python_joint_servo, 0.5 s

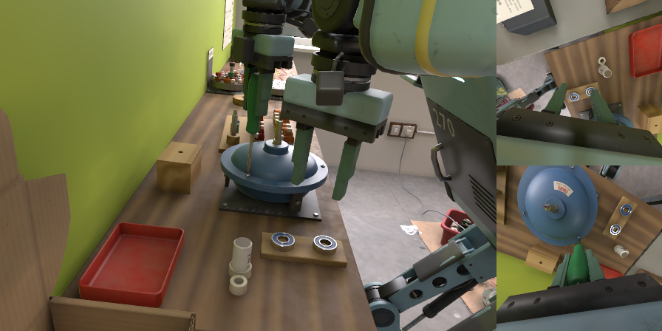R joints 132 3 -87 79 -78 96 -140, 491 53 211, -1 0 -100, -61 80 1, 27. L joints 151 61 -109 127 -74 88 123, 400 268 184, 2 0 -100, 86 -50 2, 45. Torso joints 373. Base. Camera 484 689 387, 1 -91 -42, -99 -5 9
right.servo_j([2.308, 0.045, -1.513, 1.372, -1.358, 1.681, -2.448])
right.gripper.move(0.027)
left.servo_j([2.629, 1.070, -1.899, 2.220, -1.287, 1.532, 2.149])
left.gripper.move(0.045)
torso.move(0.373)
base.move(0.000, 0.000, 0.000)

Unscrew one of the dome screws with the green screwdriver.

right.servo_j([2.366, 0.032, -1.498, 1.367, -1.310, 1.703, -2.090])
right.gripper.move(0.000)
